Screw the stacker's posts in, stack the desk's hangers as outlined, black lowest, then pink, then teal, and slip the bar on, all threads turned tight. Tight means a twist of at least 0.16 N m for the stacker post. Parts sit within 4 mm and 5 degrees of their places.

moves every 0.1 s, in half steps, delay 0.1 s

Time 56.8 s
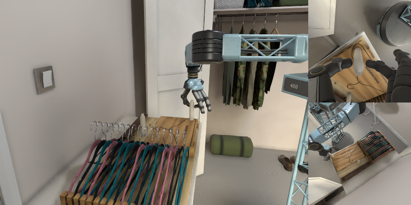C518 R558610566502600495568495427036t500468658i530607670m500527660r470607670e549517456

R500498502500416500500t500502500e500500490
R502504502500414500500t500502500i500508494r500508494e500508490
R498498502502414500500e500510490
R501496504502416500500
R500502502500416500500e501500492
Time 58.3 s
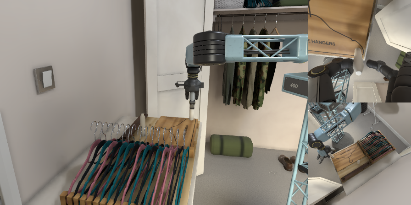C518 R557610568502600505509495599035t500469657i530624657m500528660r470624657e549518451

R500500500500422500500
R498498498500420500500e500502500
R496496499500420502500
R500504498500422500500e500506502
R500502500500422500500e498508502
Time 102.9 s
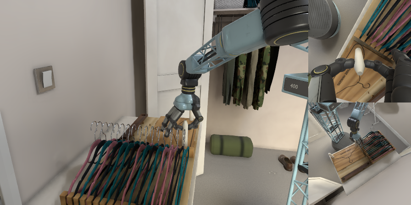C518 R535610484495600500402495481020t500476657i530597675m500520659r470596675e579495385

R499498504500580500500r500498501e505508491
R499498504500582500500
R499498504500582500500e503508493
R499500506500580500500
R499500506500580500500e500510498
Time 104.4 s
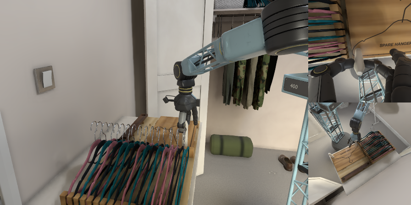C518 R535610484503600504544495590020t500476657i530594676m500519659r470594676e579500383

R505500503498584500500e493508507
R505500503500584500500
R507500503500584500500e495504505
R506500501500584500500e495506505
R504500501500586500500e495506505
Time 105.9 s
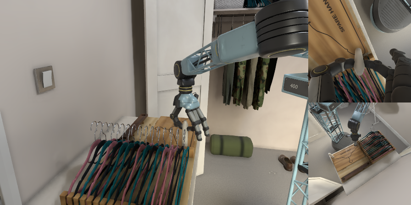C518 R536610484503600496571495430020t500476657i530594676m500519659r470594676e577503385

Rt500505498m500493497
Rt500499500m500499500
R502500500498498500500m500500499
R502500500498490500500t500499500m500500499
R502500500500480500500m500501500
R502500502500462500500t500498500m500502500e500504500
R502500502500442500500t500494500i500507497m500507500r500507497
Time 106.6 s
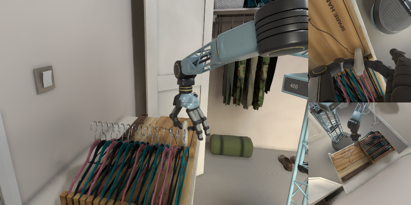C518 R536610484503600496576495436024t500473658i530594676m500521659r470594676e577502386

R500500502500426500500t500494500i500518490r500518490e502502498
R500500500502418500500i500520489r500520489
R500500502502416500500t500499500i500518488r500518488e505502493
R498500502500414502500t500501500i500513490r500513490e503502495
R500500502500414500500t500502500i500505496r500505496
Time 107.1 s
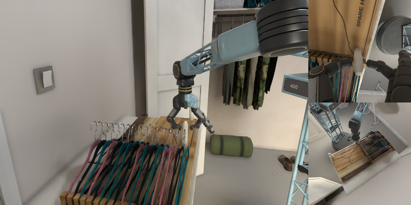C518 R536610484505600499600495496037t500468658i530617664m500528660r470616664e577502385

R500500500500414500500i500503497r500508493e507498491
R498500500500416500500i500505496r500505496
R498500502500416500500i500505496r500504496e505500493
R499500504500418500500r500502498
R500500502500418502500e505494495
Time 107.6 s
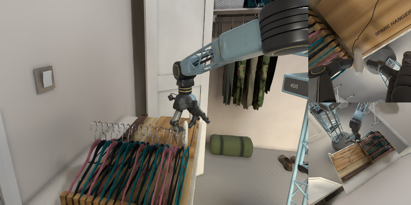C518 R536610485505600502573495568035t500469658i530623658m500528660r470623658e578501384

R498498500500418502500i500501499
R498498500500420500500i500502498e505494495
R498498500502420500500
R500500500502420500500e505496495
R498500500500422500500i500503497e503494495
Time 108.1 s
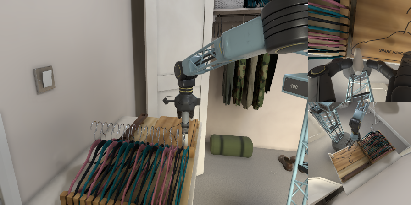C518 R535610485502600505507495600035t500469658i530623659m500528660r470625657e579499383

R498502500500422500500
R498500498500422500500e502490500
R500498498500422500500e502492500
R500500498500422500500e499496504
R500500500500422500500e497494507
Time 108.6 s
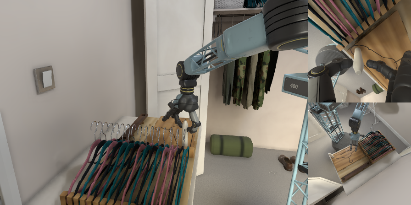C518 R535610485498600505439495579035t500469658i530623659m500528660r470625657e580497383

R500500500500422500500e497492507
R500498498500422500500e497492507
R500500498500422500500e497496505
R500500500500422500500
R500500500500420500500e495496507
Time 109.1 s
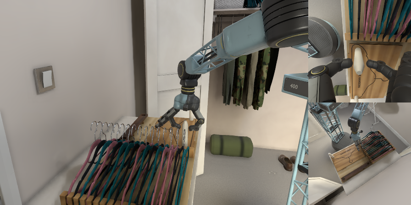C518 R535610484496600502402495519035t500469658i530623659m500528660r470625657e579496384

R500500500500420500500
R500500498500420500500e495500507
R500498498500418500500
R502500500500418500500e496500503
R502500500500420500500t500501500i500502498
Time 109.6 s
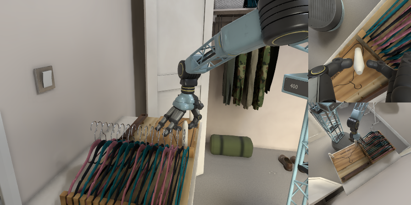C518 R535610484495600498415495448035t500469658i530623659m500528660r470625657e578494386

R502502500500426500500t500505500m500496500e496502503
R502500500500436500500t500508500m500493500
R502500500500458500500t500510500m500490500
Rt500501499m500498499r500499501
Rt500503497i500499500m500493496r500494505
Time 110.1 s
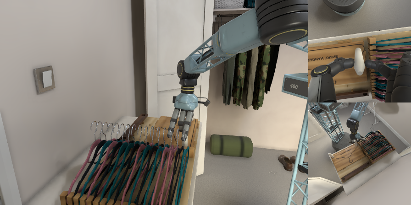C518 R535610484497600496460495408023t500475658i530622660m500522660r470625657e577494388

Rt500508494i500496503m500485491r500493506
R500500500500500500500t500511494i500494505m500482490r500492506
R500498500t500514494i500495504m500480490r500492506
R500498500500502500500i500496503r500492506
R498498500500522500500i500496503r500492505e501504496
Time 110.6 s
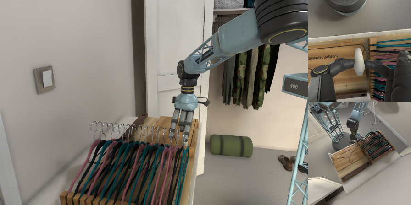C518 R535610483497600496461495408020t500476657i530613667m500520658r470615664e577494388

R498498500500550500500r500492505
R498498500500570500500i500497502r500492505e505504493
R498498500500580500500r500492505e507506491
R498498502500584500500r500492504
R496498503500582500500e503502495
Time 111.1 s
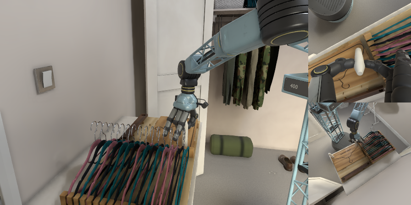C518 R535610484496600498425495435020t500476657i530608670m500520659r470603672e578495386

R496498503498580500500m500481490r500496502e503506493
R498498502500580500500r500496502
R499500504500582500500e503504495
R499500504500582500500e505508491
R499498504500580500500
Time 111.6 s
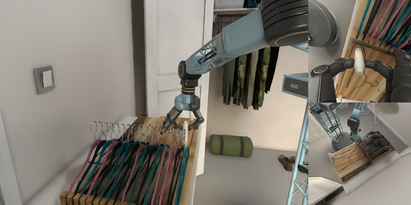C518 R535610484495600501400495503020t500476657i530608670m500520659r470595676e579495384

R499498504500580500500e502504498
R499498506500582500500e501508496
R499498506500582500500e500508498
R501500506500580500500e498508500
R501500506500580500500e498506500
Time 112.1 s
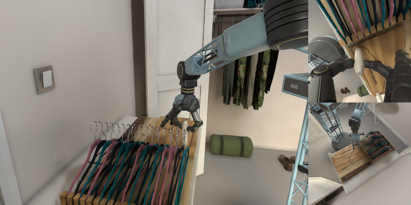C518 R535610484498600504429495570020t500476657i530608670m500520659r470595677e580497383

R501500506500582500500e496508503
R503500506500582500500e496510503
R503498506500580500500e496510503
R503500506500580500500e496512501
R503500506500582500500
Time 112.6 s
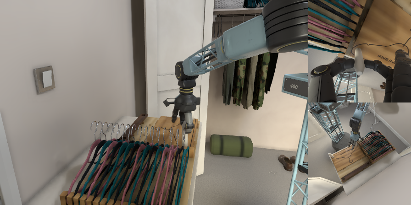C518 R535610484501600505494495600020t500476657i530608670m500520659r470595677e580499383

R505500505500582500500e495506505
R505500505500582500500e495508505
R505500503500582500500e495508505
R505500503500584500500e493506507
R505500503500584500500e493506507
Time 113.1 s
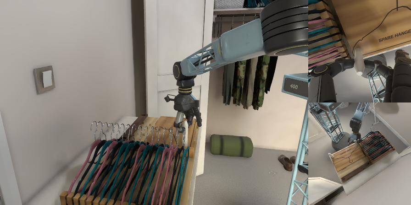C518 R535610484504600503563495577020t500476657i530608670m500520659r470595677e579501383

R505500503500584500500e493506507
R506500501500584500500e496504503
R504500501500586500500e496504503
R504500501500588500500e493502509
R504500499498588500500e495498507
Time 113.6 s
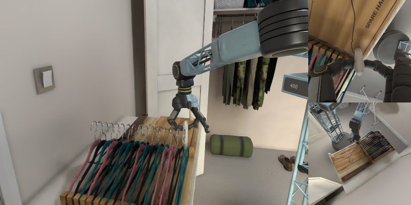C518 R536610484505600500599495511020t500476657i530608670m500520659r470595677e578502384

R504500499498588500500e495500507
R504498499500582500500
R504500499500572500500e498502502
R504500499500556500500
R502500500500530500500
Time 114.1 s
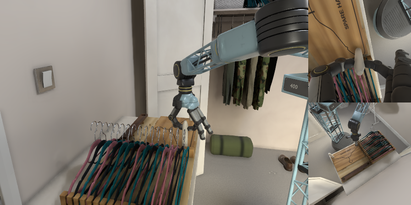C518 R536610484503600496580495440020t500476657i530608670m500520659r470595677e577502386

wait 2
Rt500511495m500485493
Rt500505498m500493497
R504500499500498500500t500499500m500499500
R504500499500496500500m500500499
R502500500500490500500m500501500
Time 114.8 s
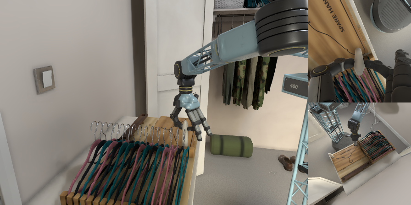C518 R536610484503600496572495431023t500474658i530608670m500520659r470595677e577502386

R502500500500480500500t500500499e500504500
R502500502500462500500t500498500m500502500
R502500500500442500500t500494500i500504497m500506500r500507497e502504498
R500500500500426500500i500509493r500517491
R500500502500418500500i500510493m500505501r500518489e503506493
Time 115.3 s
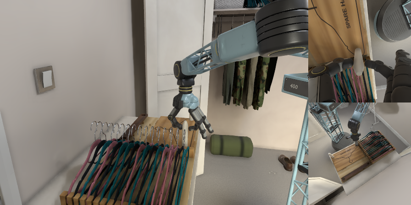C518 R536610484504600497591495459031t500470658i530609669m500525659r470599675e577502385

R500500502500416500500t500499500i500511491r500515490
R500500502500414500500t500501501i500509493r500513490e505498493
R500500502500414500500t500501500r500511491e505500493
R500500502500414500500t500501500i500503497
R498500502500416500500i500502498e504496497
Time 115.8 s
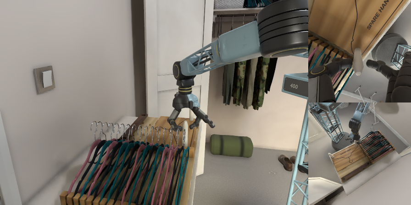C518 R536610484505600500594495535035t500469658i530623658m500528660r470622659e578502384

R498498502500416502500r500502499
R498500502502418502500i500501499e507498493
R498498500502418500500e505498495
R498500500500418500500e505498493
R498500500500420500500
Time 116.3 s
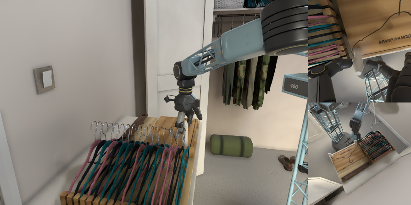C518 R536610485503600504543495590035t500469658i530625657m500528660r470625657e579501383

R500500502500420500500e504492497
R500500500500420500500
R498500498500422500500e502494500
R498498498500422502500e502496500
R500500500500422500500
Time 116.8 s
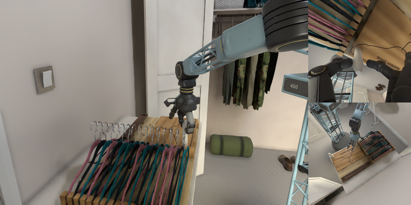C518 R535610485500600505471495596035t500469658i530625657m500528660r470625657e579498383

R500500500500422500500e499492504
R498500500500422500500
R498500498500422500500e500496500
R500498498500422500500
R500500500500422500500e498496502
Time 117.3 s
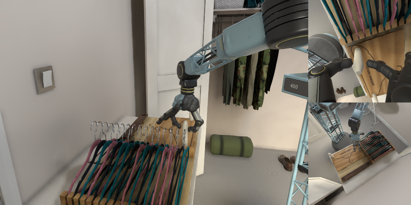C518 R535610484497600503415496552035t500469658i530625657m500528660r470625657e579497384

R500500500500422502500
R500500500500422500500e495498507
R500498498500422500500e495498507
R502500498500420500500e495500507
R502500498500418500500
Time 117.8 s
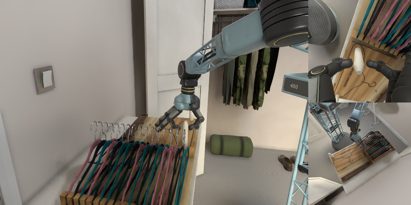C518 R535610484495600500402495483035t500469658i530625657m500528660r470625657e579495385

R502500500500418500500e495498507
R500500500500418500500
R502500498500420500500t500501500m500499500e496502503
R502500498500426500500t500505500m500496500
R502500500500436500500t500508500m500492500e496502503
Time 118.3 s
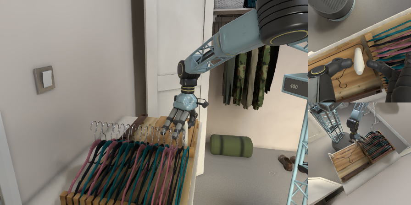C518 R535610483496600497440495420034t500470658i530625657m500528660r470625657e577494387

R500500502500460500500t500510500m500490500
R500500502500484500500t500500499i500499501m500497498r500499501
Rt500503497i500494505m500492495r500496503
Rt500508494i500493506m500484490r500493506
Rt500511494i500492506m500482490r500493506
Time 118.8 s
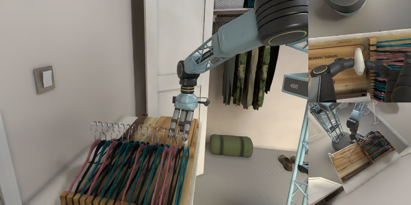C518 R535610483497600496461495408022t500475657i530621660m500521659r470622660e577495388

R500498500t500513494i500492506m500480490r500492506
Rt500514494i500492506r500492506
Ri500492505m500480490r500492506
Ri500492505r500492505
R500498500i500492505
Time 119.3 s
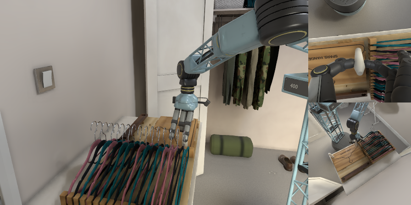C518 R535610484497600496461495408020t500476657i530609669m500520659r470611668e577495388

Rt500513494i500492505r500497502
Ri500492504r500495503
Ri500493503
R498498500i500494502m500480490r500498501
R498498500500510500500t500512494m500481490r500499500
